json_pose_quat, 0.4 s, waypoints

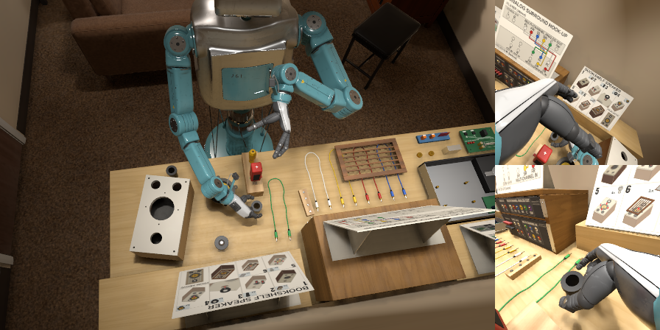R 565 -23 884, -18 66 -73, 97 26 -1, 43, tips 15 7 124, 15 87 125, 6 44 74. L 464 -7 1281, 47 -78 -42, -77 -59 24, 96, tips 15 12 123, 21 -106 124, 4 -106 125. Base. Camera 922 -166 2238, -37 9 -92, 15 99 4
{"right": {"position": [0.565, -0.023, 0.884], "rotation": [0.292, -0.566, -0.738, -0.220], "gripper": 0.043, "thumb": [0.015, 0.007, 0.124], "index": [0.015, 0.087, 0.125], "middle": [0.006, 0.044, 0.074]}, "left": {"position": [0.464, -0.007, 1.281], "rotation": [0.324, 0.783, -0.314, 0.429], "gripper": 0.096, "thumb": [0.015, 0.012, 0.123], "index": [0.021, -0.106, 0.124], "middle": [0.004, -0.106, 0.125]}, "base": [0.000, 0.000, 0.000]}

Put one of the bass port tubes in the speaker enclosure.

{"right": {"rotation": [0.290, -0.568, -0.738, -0.220], "gripper": 0.034, "thumb": [0.015, 0.014, 0.124], "index": [0.016, 0.079, 0.125]}}
